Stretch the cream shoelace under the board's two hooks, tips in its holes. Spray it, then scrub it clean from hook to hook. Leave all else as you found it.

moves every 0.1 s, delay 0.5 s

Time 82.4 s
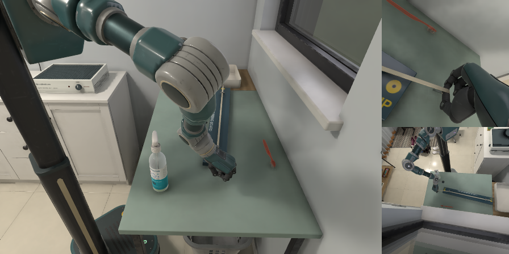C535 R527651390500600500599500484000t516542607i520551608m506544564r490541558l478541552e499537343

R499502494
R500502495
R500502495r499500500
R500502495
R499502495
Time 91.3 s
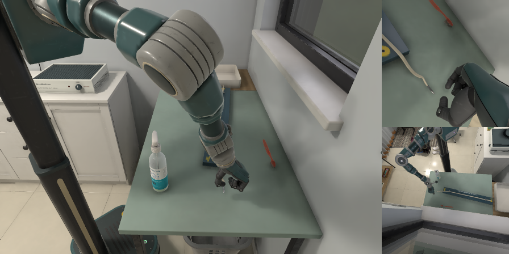C535 R529648378475596489592527530008t517531606i518564608m506543574r490540565l478540559e495526335

R498497506499479501500
R497498505500479501500
R497498505500479500500
R497498506500480500500
R497498506500480500500
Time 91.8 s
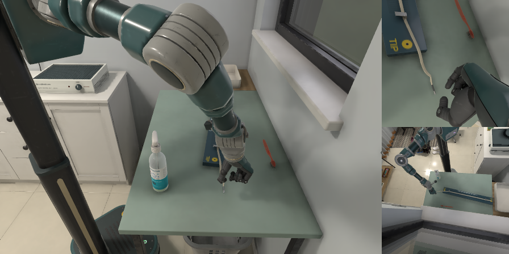C535 R530645380471593477573537557008t517530606i518564608m506543575r490540566l478539559e497524338

R497498506500480500500
R497498505500479499500
R497498505500479500500
R497498505501480500500
R497498505501480500500
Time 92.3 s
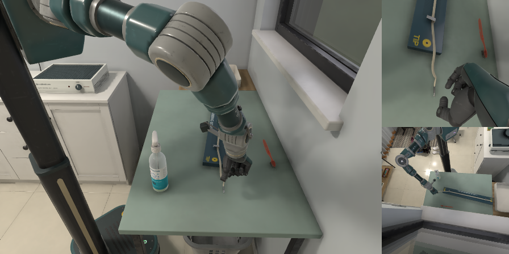C535 R530644382480593468548538579008t517530606i518564608m506543575r490540566l478539559e499525339

R497498505502480500500
R496499504504480501500
R497500504505480501500
R497500503505480502500
R497500504505480502500
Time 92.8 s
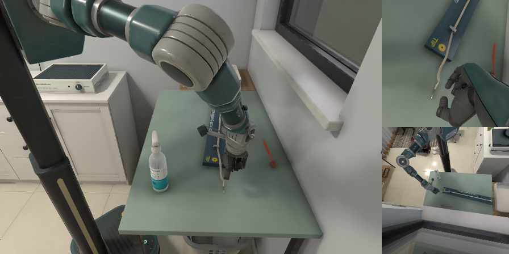C535 R530644385493593464516537592008t517530606i518564608m506543575r490540566l478539559e499526340

R497500504505480501500
R497500503505480501500
R498500503505480501500
R497500503505480502500e505505508
R497500504505480502500
